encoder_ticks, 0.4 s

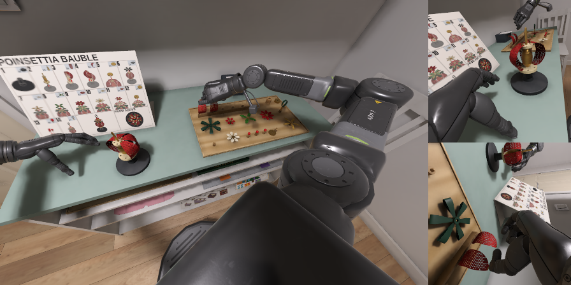R joints 78 94 -78 114 107 -33 -77, 471 -401 919, 62 -19 -76, 30 95 1, 20, tips 17 23 107, 17 71 108, 7 44 74, -10 40 66, -22 39 60. L joints 67 21 -43 50 105 -86 -49, 562 84 861, -37 -39 -85, -31 91 -29, 96, tips 15 12 123, 21 -106 124, 4 -106 125, -13 -107 122, -28 -104 102. Torso joints 230. Base. Head -43 49. Camera 99 -55 1308, 40 -44 -80, -67 -74 7
2934,3114,1156,3340,3261,1677,1172,20,17,23,107,17,71,108,7,44,74,-10,40,66,-22,39,60,2809,2282,1562,2622,3247,1067,1496,96,15,12,123,21,-106,124,4,-106,125,-13,-107,122,-28,-104,102,230,0,0,2048,1564,2605

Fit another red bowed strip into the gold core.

2906,3114,1144,3288,3224,1720,1204,20,16,22,107,17,71,107,7,44,74,-10,40,66,-21,39,59,2809,2282,1562,2621,3248,1067,1496,96,15,12,123,21,-106,124,4,-106,125,-13,-107,122,-28,-104,102,230,0,0,2048,1565,2605
